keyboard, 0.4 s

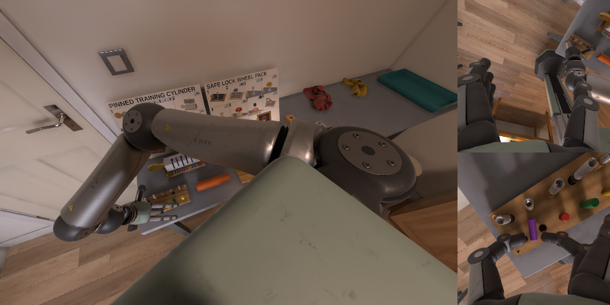R -318 672 167, 7 94 34, 100 -4 -8, 21, tips 0 -21 129, 23 103 129, 0 18 130, -23 103 129. L -504 260 17, 0 100 0, 75 0 66, 126, tips 0 76 145, 23 -74 147, 0 -74 147, -23 -74 147. Base. Head -41 56. Camera 690, 0 83 56, 100 0 0

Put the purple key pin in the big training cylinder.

R> a1 f3 x2 thumb 0 2 0 middle 0 -1 0
